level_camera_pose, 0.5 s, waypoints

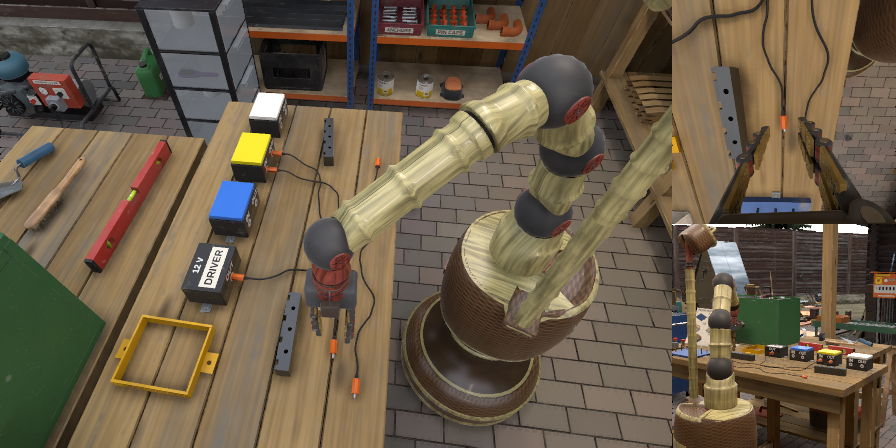R -25 809 343, -1 100 -8, 100 0 -6, 46. Base. Camera 1776, -2 80 60, 100 2 0
R494702336499600492600500494046 B500500500

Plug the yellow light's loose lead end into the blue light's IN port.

R494702336500600492600500496046
